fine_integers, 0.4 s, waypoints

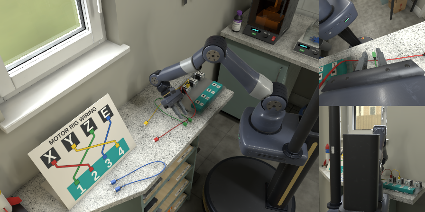R 468 57 69, -67 37 -64, 48 88 0, 28. Base. Camera 340 1107 1180, 16 -69 -71, -97 -23 0
46849,5688,6865,-5610,-22140,-2629,2798,0,0,0

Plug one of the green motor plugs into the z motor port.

45952,5766,1980,-6193,-22087,-2825,2798,0,8,0
